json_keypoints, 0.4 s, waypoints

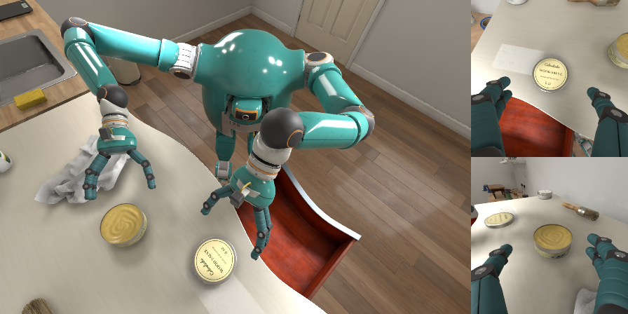R 536 -307 1179, 91 24 -35, 28 -96 6, 118, tips 0 -68 145, 12 67 147, -12 67 147. L 625 -40 1208, 51 -31 -80, -57 -82 -5, 121, tips 0 70 146, 12 -69 147, -12 -69 147. Camera 754 -47 1695, -53 1 -85, -4 100 4
{"right": {"points": [427.4, -336.0, 1221.0, 517.2, -240.9, 1175.4, 555.3, -373.6, 1183.6], "thumb": [0.0, -68.5, 145.3], "index": [11.5, 66.9, 147.0], "middle": [-11.5, 66.9, 147.0]}, "left": {"points": [564.1, -2.7, 1304.2, 584.6, -97.8, 1204.7, 665.7, 17.6, 1211.2], "thumb": [0.0, 69.7, 145.7], "index": [11.5, -68.6, 146.6], "middle": [-11.5, -68.6, 146.6]}}

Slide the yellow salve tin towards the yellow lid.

{"right": {"points": [449.6, -330.5, 1205.2, 540.0, -235.8, 1159.8, 577.4, -369.0, 1168.1], "thumb": [0.0, -67.1, 145.3], "index": [11.5, 65.6, 146.5], "middle": [-11.5, 65.6, 146.5]}, "left": {"points": [596.6, -27.6, 1265.3, 619.1, -120.0, 1163.4, 695.9, -1.4, 1171.1], "thumb": [0.0, 68.7, 145.7], "index": [11.5, -69.4, 146.6], "middle": [-11.5, -69.4, 146.6]}}
